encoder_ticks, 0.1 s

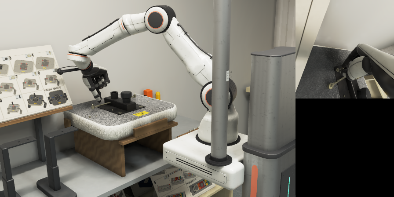R joints -24 33 82 -72 82 61, 700 112 298, -12 -26 -96, 71 -70 10, 0, tips 22 53 177, 23 81 178, 9 63 94, -14 59 84, -31 58 76. Torso joints 542. Base. Camera -692 1026 748, 72 -64 -27, -67 -74 -3
1769,2429,2985,1223,2984,2744,0,22,53,177,23,81,178,9,63,94,-14,59,84,-31,58,76,542,0,0,2048

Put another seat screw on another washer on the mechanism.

1768,2438,2984,1217,2984,2750,0,22,58,175,23,76,176,9,62,94,-15,59,84,-30,58,76,542,0,0,2048
